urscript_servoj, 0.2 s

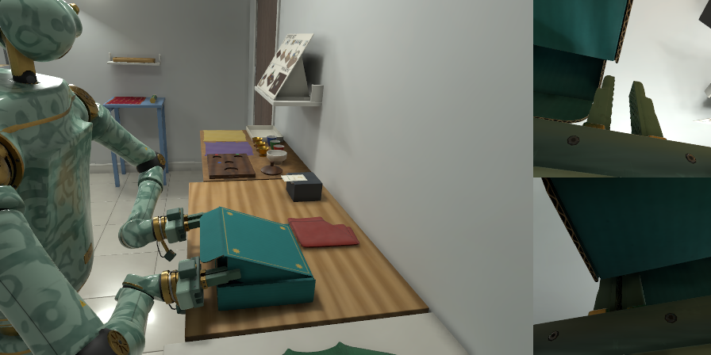R joints 53 31 -104 109 -24 -117 -33, 485 -112 93, 98 0 18, 0 100 2, 3. L joints 50 36 -107 116 -23 -126 -29, 439 145 93, 98 4 17, -4 100 -1, 18. Torso joints 259. Base. Camera 424 -746 572, 18 91 -37, 98 -17 4
servoj([0.9294, 0.5475, -1.8114, 1.9044, -0.4175, -2.0401, -0.5715]) # right
rq_move(249) # right
servoj([0.8744, 0.6344, -1.8715, 2.0241, -0.4077, -2.2074, -0.5147]) # left
rq_move(213) # left
set_torso([0.259])
set_base([0.000, 0.000, 0.0000])

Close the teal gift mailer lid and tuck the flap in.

servoj([0.9296, 0.5480, -1.8113, 1.9046, -0.4176, -2.0378, -0.5686]) # right
rq_move(247) # right
servoj([0.8750, 0.6754, -1.8777, 2.0468, -0.4232, -2.2001, -0.5028]) # left
